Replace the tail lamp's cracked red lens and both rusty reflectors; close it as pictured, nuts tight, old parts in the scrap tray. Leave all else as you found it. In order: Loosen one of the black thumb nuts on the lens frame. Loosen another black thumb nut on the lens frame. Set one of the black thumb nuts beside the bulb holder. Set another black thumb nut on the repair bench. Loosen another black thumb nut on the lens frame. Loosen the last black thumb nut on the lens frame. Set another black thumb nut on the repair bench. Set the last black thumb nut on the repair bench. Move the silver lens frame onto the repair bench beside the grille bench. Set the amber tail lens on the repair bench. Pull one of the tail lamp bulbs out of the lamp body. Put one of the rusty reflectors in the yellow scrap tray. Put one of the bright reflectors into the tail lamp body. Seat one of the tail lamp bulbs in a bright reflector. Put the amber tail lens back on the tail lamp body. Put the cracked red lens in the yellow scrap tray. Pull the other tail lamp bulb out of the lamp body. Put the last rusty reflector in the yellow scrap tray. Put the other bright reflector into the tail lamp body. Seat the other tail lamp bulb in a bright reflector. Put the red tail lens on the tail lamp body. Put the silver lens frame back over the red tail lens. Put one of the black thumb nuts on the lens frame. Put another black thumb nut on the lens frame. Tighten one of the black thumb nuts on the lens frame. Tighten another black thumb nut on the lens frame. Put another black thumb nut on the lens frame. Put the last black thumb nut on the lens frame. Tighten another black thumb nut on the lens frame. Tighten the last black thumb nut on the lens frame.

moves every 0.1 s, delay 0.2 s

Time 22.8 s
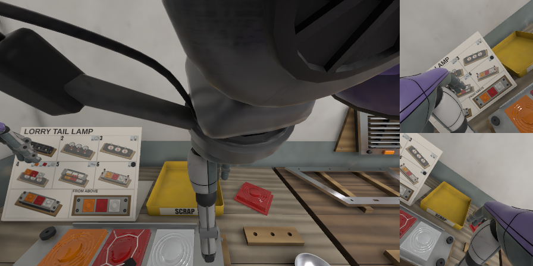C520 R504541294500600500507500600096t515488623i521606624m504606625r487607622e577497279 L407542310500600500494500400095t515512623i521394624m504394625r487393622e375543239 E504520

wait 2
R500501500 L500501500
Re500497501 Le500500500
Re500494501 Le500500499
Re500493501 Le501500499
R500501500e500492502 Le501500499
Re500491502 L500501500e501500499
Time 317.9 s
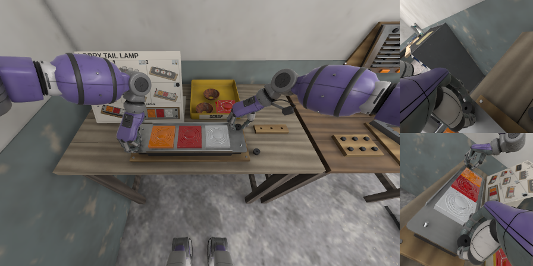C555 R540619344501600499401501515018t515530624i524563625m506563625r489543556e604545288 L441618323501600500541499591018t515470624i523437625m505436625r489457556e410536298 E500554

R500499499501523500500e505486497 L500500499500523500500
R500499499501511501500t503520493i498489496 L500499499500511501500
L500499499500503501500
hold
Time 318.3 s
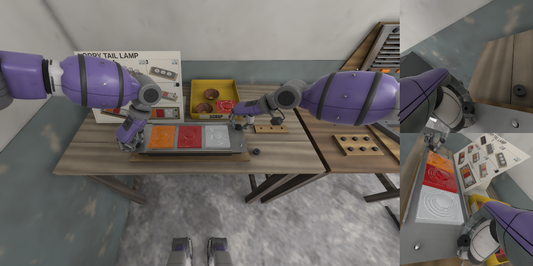C555 R540618343501600500417501555018t515530624i524564625m506563625r489543556e608539284 L441618322501600500575499566018t515470624i523437625m505437625r489457556e412534299 E500554

hold
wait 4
R500499499500499500500t501510497i499495498m500495498 L500500499500499500500t499490497i500505498m501505498
R500499499500497500500t500501500i500499500m500499500 L500500499500497500500t500499500i500501500m500501500
R500499499500496500500t500499500i500501500m500501500 L499500499500495501500t500501500i500499500m500499500
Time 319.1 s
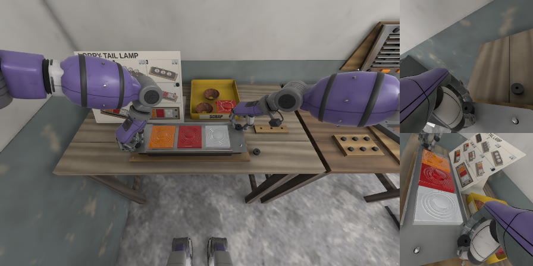C555 R540618343500600500418500557018t516530624i523563625m506563625r489543556e609539284 L441618322500600500577500564018t514470624i523437625m505437625r489457556e412533299 E500554

R500499499500493500500t500498500i500501500m500501500 L500500499500493501500t500501500i499498500m499499500
R500500500500488500500t500498500i500502500m500502500 L500500499500488500500t500501500i500497500m500498500
R500500500500481500500t500498500i500502500m500502500 L500500500500481500500t500502500i500497500m500497500
R500500500500469499500t500496500i500505500m500506499r500499504 L499500500500470500500t500504500i500495500m500495500r500501504
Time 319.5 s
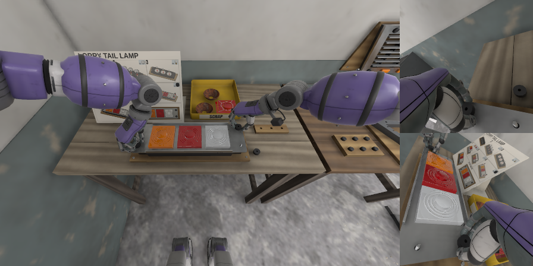C555 R540618343500600500414500552022t515528624i524566625m506565626r489543556e609540284 L441618322500600500573500569022t514473624i523436625m505435625r489457556e412534299 E500554

R499500499500459499500m501506499r500499505 L500500500500460500500t501504499m500496500r501502506e492505495
R499500500500451500500r500499505 L500500501500452500500t501502500i500497500m501497500r501503507
R500500501500445500500m500501500r501499505 L499500501500447500500r500501506
R499500501500442500500r501499505 L499500500500444500500r500500504e477504482
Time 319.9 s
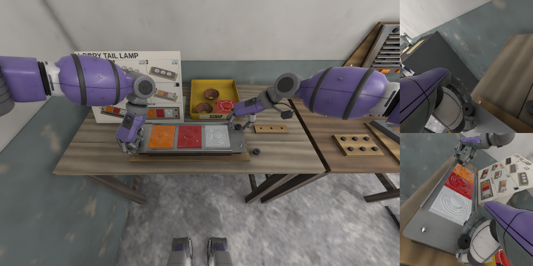C555 R540618343501600500402501520029t515525624i524569625m506569625r489542558e604544288 L441618322500600500545500589029t514476624i523431625m505431625r489458558e410536298 E500554

R499500500500442499500i500499500 L499500500500443500500
R500500500500441499500r500499502 L499499500500442500500r500500501
R501501500500441498500 L500500499500443499500r500500501e467499466
R500500500500442498500 L500500500501444499500
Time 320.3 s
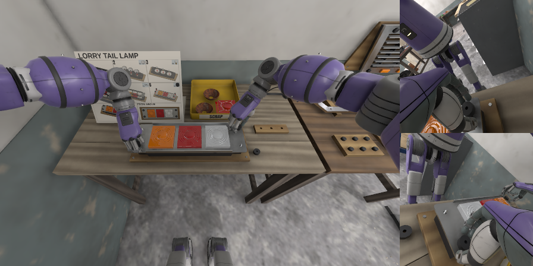C555 R540618343499600501426500433033t515523624i524571625m506571625r490541565e586548300 L441618322499600500456500590032t515477624i523430625m506429625r490460565e401539291 E500554

R501499501501441498500 L500500500501443500500
R501500501501443498500 L500499499500445500500e473494459
R501500501501449498500 L500499499501450499500
R501500501501454499500 L500500500501455499500
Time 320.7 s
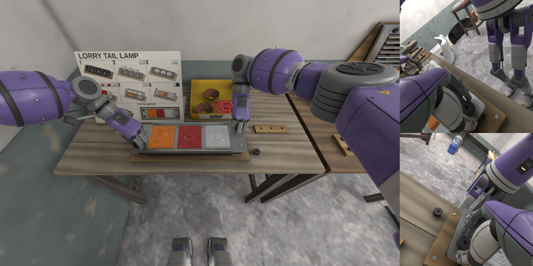C555 R540618343498600500505500400032t515523624i524570625m506571625r490540566e568547308 L441619322499600500403499525032t515477625i523430625m506429625r490460566e387538275 E500554

R501500501501460499500 L500500500501461500500e490490479
R501500501501467499500 L501499499501468500500
R501500501500471499500 L502499499501472499500e494501485
R500500501500472500500 L501500499500473499500e495510485
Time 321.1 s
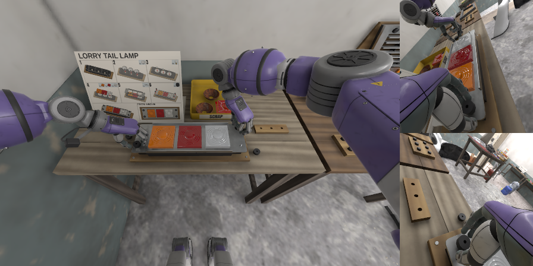C555 R540618343499600500568500427032t515523624i524570625m506571625r490540566e565544309 L440619322499600499409499458032t515477625i523430625m506429625r490460566e381535262 E500554

R500500500500471500500 L500500499499471500500
R500499500501471500500 L500499500500470500500
R500500500500470500500 L500500501501469500500
R500500500500467500500 L500500501501467500500
